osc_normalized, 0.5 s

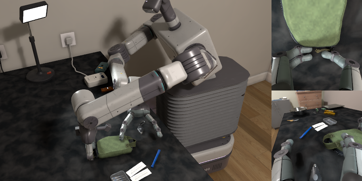R 544 471 39, 23 91 -35, 97 -24 0, 126, tips 0 -75 146, 12 74 147, -12 74 147. L 741 465 -1, 1 0 -100, 15 99 0, 22, tips 0 20 129, 12 -19 130, -12 -19 130. Camera 787 1168 765, -25 -78 -57, -95 31 0

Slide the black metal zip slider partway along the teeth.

[0.000, -0.001, 0.000, 0.000, 0.000, 0.000, -0.86, 0.000, 0.000, 0.000, 0.000, 0.000, 0.000, 0.000, 0.000, 0.000, 0.004, 0.010, 0.007, 0.000, 0.000, 0.000, 0.81, 0.000, -0.038, 0.000, 0.000, 0.033, -0.001, 0.000, 0.033, -0.001]
